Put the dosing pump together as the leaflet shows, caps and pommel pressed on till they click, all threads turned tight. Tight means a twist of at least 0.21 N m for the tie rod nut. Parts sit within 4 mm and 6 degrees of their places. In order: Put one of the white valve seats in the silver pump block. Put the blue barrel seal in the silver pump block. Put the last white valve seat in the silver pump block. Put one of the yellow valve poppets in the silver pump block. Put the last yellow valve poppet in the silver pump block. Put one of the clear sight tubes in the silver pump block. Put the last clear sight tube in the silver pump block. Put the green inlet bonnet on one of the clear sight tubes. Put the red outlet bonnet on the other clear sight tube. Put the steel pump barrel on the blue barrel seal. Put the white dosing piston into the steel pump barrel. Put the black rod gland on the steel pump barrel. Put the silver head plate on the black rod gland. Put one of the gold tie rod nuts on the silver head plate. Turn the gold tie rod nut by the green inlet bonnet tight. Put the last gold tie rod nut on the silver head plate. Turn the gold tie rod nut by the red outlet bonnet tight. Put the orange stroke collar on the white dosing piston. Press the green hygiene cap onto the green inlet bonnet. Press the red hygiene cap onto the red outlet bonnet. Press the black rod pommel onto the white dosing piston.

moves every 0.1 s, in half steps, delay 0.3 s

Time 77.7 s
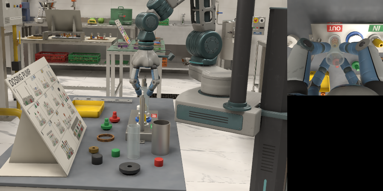C513 R506581611499600500425500433033t500474657i526500657m500526657r474500657e558471635

hold
Rt500506498i488500495m500488495r512500495
Rt500502499i496500498m500496498r504500498
Rt500499500i501500500m500501500r499500500
Rt500497500i503500500m500503500r497500500
Rt500495500i505500500m500505500r495500500
hold
Rt500498500i504500500
Rt500499500m500502500
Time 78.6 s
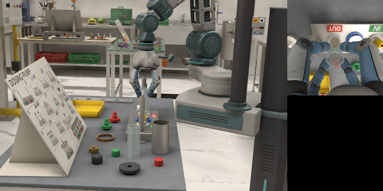C513 R506581611499600500425500433038t500471657i528500658m500528657r471500657e558471635

Rt500498500i503500500m500502500r498500500
R500490500i502500500m500502500
R501476501
R500458500
R500446497
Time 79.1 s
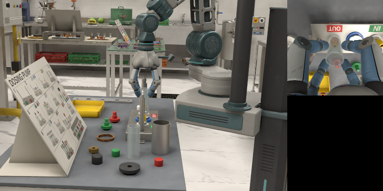C513 R506581611500600500425500433047t500467657i533500658m500533657r467500657e558471635

R499434484500500500500
R495430466
R492442439
R489462415
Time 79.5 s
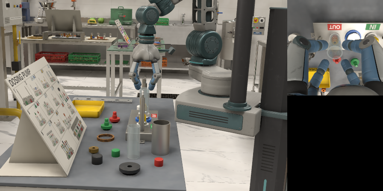C513 R506571611499600500425499433049t500466657i534500658m500534657r466500657e564471638

R488484399
R488498396e445504456
R488502396
R489502395
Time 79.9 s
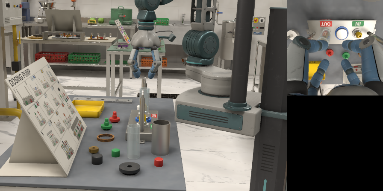C513 R504560597499600500425499434049t500466657i534500658m500534657r466500657e558471635

R487504395
R488504396
R489502398
R488502396
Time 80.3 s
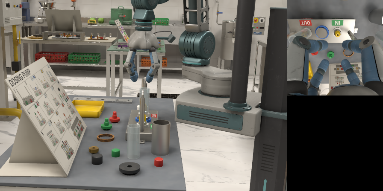C513 R502560574499600500425500433049t500466657i534500658m500534657r466500657e546472623

R487504395
R488504396
R488504399
R488508402
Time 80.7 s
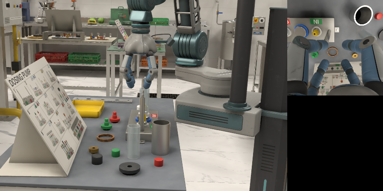C513 R499561552500600500425500434049t500466657i534500658m500534657r466500657e535475608

R490526416
R494546435
R496554463
R498554486
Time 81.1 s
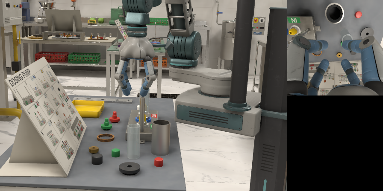C513 R496563531500600500425500433049t500466657i534500658m500534657r466500657e527480591

R499544499
R500530500
R501516501
hold
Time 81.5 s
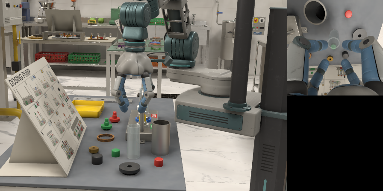C513 R496574524500600500425500433049t500466657i534500658m500534657r466500657e524484585

hold
hold
R501508504501498499500
R503518509500498497500
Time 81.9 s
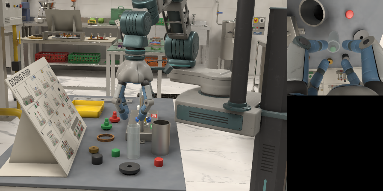C513 R496577524499600500425499433049t500466657i534500658m500534657r466500657e524485584

R501530507e497516497
R500540503
R501544501
R500542500
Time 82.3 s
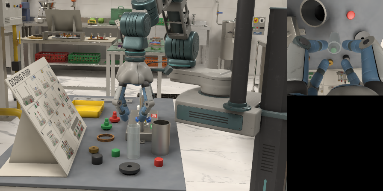C513 R496580525500600500426500433049t500466657i534500658m500534657r466500657e524486584

R500532500
R501522501
hold
hold
